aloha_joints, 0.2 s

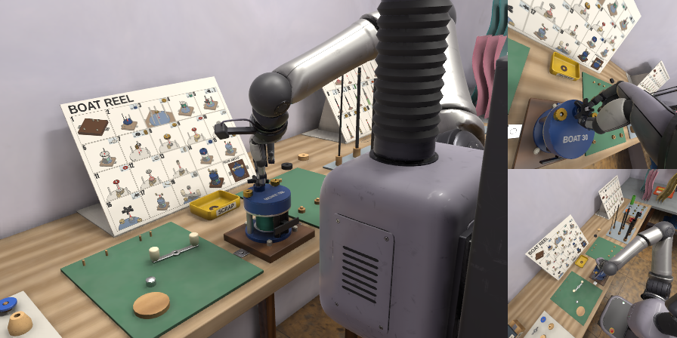R joints 152 41 47 133 -89 -81 115, 404 -130 122, -1 0 -100, 79 -61 0, 10, tips 12 24 105, 13 56 106, 5 36 60, -9 34 53. Torso joints 597. Base. Camera -158 409 429, 69 -64 -35, -69 -72 -5
[2.658, 0.716, 0.825, 2.329, -1.545, -1.412, 2.001, 0.12, 0.012, 0.024, 0.105, 0.013, 0.056, 0.106, 0.005, 0.036, 0.060, -0.009, 0.034, 0.053, 0.597, 0.000, 0.000, 0.000]

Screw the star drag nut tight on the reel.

[2.679, 0.720, 0.837, 2.315, -1.517, -1.425, 1.974, 0.10, 0.013, 0.024, 0.104, 0.013, 0.055, 0.105, 0.005, 0.037, 0.060, -0.009, 0.034, 0.053, 0.597, 0.000, 0.000, 0.000]
